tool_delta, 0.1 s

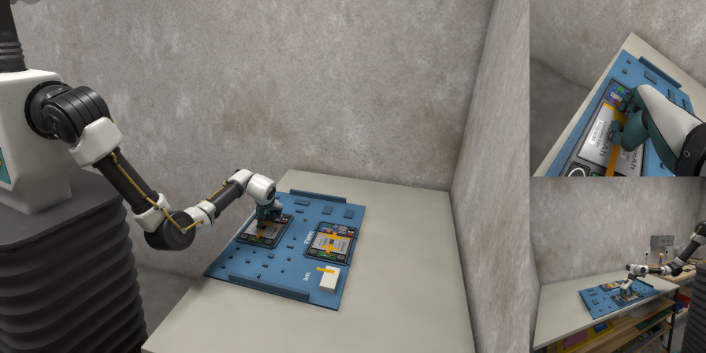R -5 670 1103, -11 99 4, 36 0 93, 9, tips 17 30 106, 18 65 107, 6 44 75, -10 41 66, -21 39 59. Base. Camera 682, 0 40 91, 100 0 0

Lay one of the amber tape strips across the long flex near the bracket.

R500501498500500500501t500500500i499502501m500500500r500500500l500500500 B500500500
